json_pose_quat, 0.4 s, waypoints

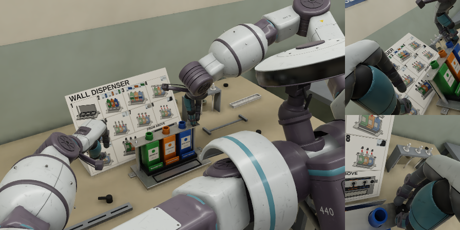R 624 23 956, 1 0 -100, 82 -58 1, 12, tips 18 43 152, 34 73 154, 7 78 155. L 515 389 1013, 40 -30 -87, -68 54 -50, 4, tips 21 -41 153, 24 -76 155, 8 -54 93. Base. Camera -383 575 1671, 77 -36 -52, -43 -90 -2
{"right": {"position": [0.624, 0.023, 0.956], "rotation": [0.003, 0.888, 0.459, 0.003], "gripper": 0.012, "thumb": [0.018, 0.043, 0.152], "index": [0.034, 0.073, 0.154], "middle": [0.007, 0.078, 0.155]}, "left": {"position": [0.515, 0.389, 1.013], "rotation": [0.117, -0.423, 0.869, -0.229], "gripper": 0.004, "thumb": [0.021, -0.041, 0.153], "index": [0.024, -0.076, 0.155], "middle": [0.008, -0.054, 0.093]}, "base": [0.000, 0.000, 0.000]}

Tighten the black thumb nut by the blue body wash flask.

{"right": {"position": [0.623, 0.023, 0.956], "rotation": [0.002, 0.875, 0.484, 0.002], "gripper": 0.000, "thumb": [0.028, 0.074, 0.139], "index": [0.031, 0.059, 0.148], "middle": [0.008, 0.057, 0.146]}, "left": {"position": [0.514, 0.389, 1.013], "rotation": [0.117, -0.423, 0.869, -0.230], "index": [0.023, -0.076, 0.155]}}
